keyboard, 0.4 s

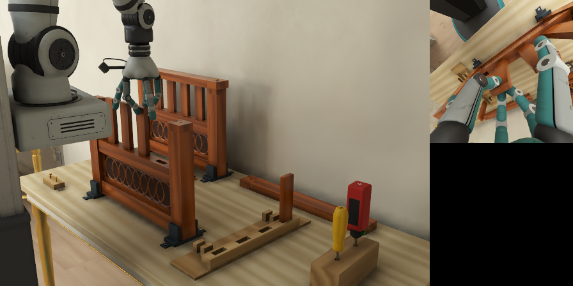R -207 316 1336, -1 100 -2, 74 2 68, 9, tips 0 -12 146, 90 -29 145, 7 11 145, -7 11 145, -96 -31 142. Base. Camera 650, 0 30 95, 100 1 0

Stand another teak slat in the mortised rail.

> x9 thumb 0 -26 21 middle 8 22 16 ring -8 21 16
